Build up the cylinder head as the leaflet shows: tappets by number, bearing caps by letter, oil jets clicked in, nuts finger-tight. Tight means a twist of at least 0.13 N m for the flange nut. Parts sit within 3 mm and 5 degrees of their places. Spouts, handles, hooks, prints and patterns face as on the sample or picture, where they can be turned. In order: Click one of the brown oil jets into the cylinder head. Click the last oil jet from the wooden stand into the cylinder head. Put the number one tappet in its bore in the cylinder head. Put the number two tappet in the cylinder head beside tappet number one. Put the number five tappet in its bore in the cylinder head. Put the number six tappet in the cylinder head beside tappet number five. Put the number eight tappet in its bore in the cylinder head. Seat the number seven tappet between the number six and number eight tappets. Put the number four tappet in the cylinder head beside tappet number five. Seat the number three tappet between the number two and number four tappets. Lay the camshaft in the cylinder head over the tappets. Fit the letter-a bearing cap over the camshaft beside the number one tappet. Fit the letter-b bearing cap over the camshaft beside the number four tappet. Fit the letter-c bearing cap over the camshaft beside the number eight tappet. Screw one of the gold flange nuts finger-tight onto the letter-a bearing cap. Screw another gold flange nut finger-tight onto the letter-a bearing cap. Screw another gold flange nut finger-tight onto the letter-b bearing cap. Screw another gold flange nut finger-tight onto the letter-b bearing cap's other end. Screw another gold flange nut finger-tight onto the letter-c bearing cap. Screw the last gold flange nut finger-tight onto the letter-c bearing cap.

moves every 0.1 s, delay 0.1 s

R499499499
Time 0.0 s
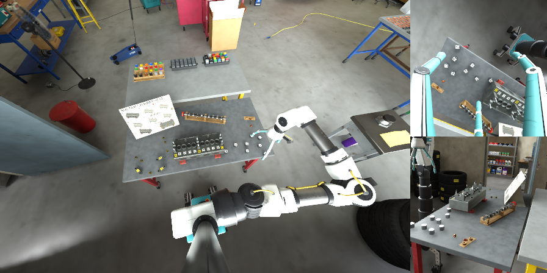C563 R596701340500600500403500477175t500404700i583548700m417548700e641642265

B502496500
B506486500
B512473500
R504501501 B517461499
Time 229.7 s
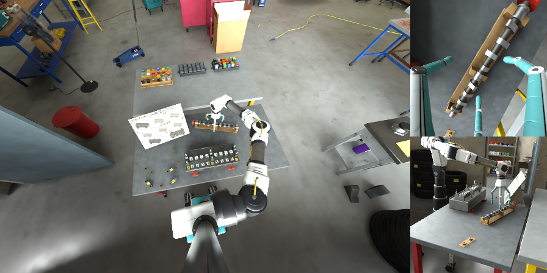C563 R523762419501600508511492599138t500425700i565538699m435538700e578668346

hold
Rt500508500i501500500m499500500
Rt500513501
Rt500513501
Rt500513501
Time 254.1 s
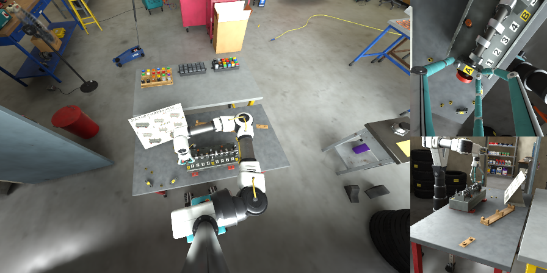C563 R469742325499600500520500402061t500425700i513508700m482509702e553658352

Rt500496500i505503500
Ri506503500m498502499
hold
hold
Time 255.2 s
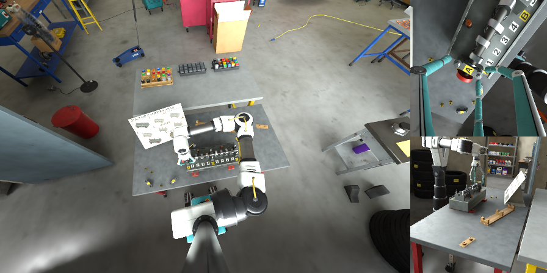C563 R469740325499600500520500402074t500419699i521512700m479512700e553658352

R495465494500488500500e497478500
R491465490500479500500
R486473485500468500500
R482483481500458499500
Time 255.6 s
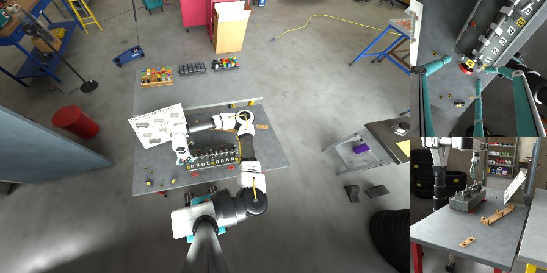C563 R468731324499600500531501405074t500419699i521512700m479512700e552651352

R479494478501450499500
R477503476501445499500
R477512475500443500500
R477519475500442500500
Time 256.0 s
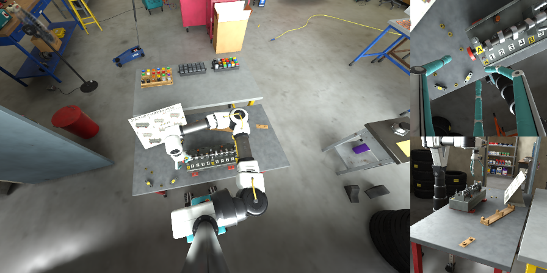C563 R462727318500600500575501433074t500419699i521512700m479512700e543650352

R477527475500442500500
R477534475500443500500
R478543476501445500500
R479550477500447500500e472525493
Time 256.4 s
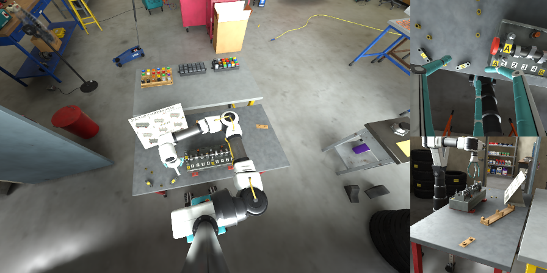C563 R455735310500600500600500493074t500419699i521512700m479512700e532655351

R481558480500452500500e472527491
R483561482500458500500
R487557486500467500500
R491547489500475501500
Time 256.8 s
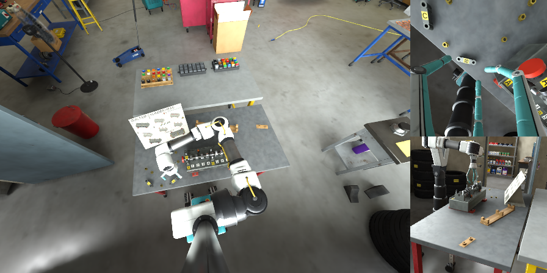C563 R448754303501600500588499548074t500419699i521512700m479512700e522664349

R495533493500485501500
R497521495500492501500
R498511498
hold
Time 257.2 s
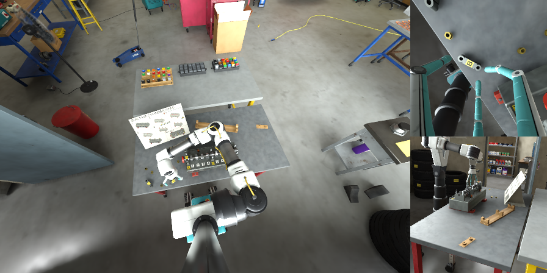C563 R446767301500600500575500566074t500419699i521512700m479512700e519671346

hold
hold
hold
hold
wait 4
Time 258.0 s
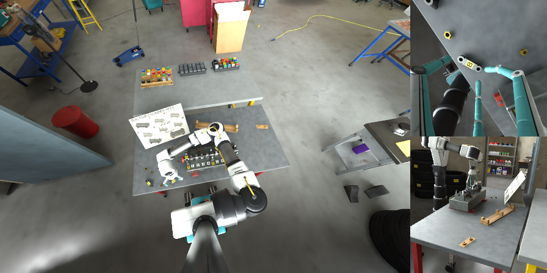C563 R446768301500600500574500567074t500419699i521512700m479512700e519672346

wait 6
R499505499
R499511499
R499520499
R499525499
R499522499501500500500
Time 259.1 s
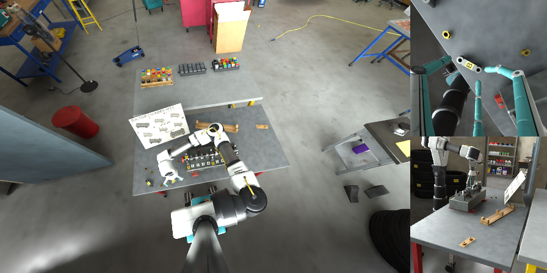C563 R446772301500600500575500567074t500419699i521512700m479512700e518674346

R499516498
R499508499
hold
hold
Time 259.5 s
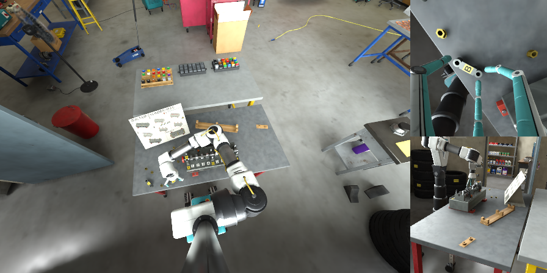C563 R446778301500600501575500567074t500419699i521512700m479512700e518677345

hold
Rt500505500i496498501m505498500
Ri497498501m504498501
Rt500505500i496498501m504498501
Rt500505500i495497500m505498500
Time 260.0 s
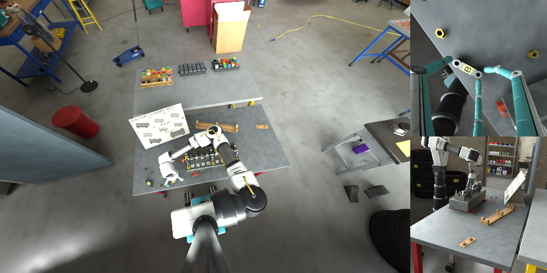C563 R446778301500600501575500567067t500423699i518511700m482510700e518677345

Rt500505500i495497500m506497500
Ri494496499m506497499
Ri494496499m506496499
Ri493496499m506496499
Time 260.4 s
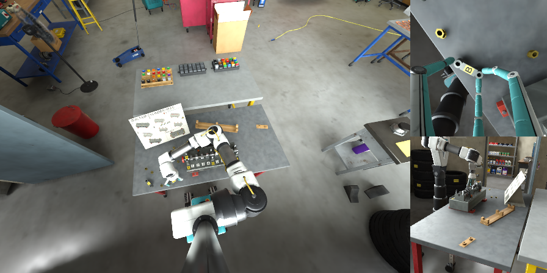C563 R446778301500600501575500567056t500427699i513507701m487508701e518677345

Rt500502500i493496498m507496498
Rt500504501i491496498m508496498
Rt500505501i490497497m509496497
Rt500507502
Rt500507501i490498497m510497497
hold
R500497499
R500493499
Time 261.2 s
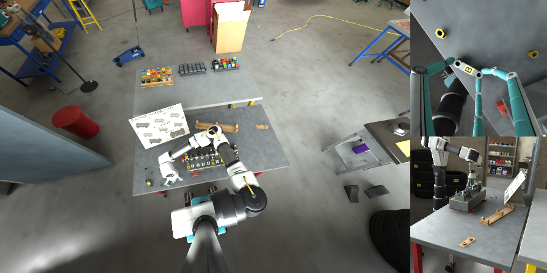C563 R446778301500600501575500567054t500428700i512507701m488507701e518677345

R502483500500503500500
R506470502500506500500
R513456506500512500500
R520443509500517500500
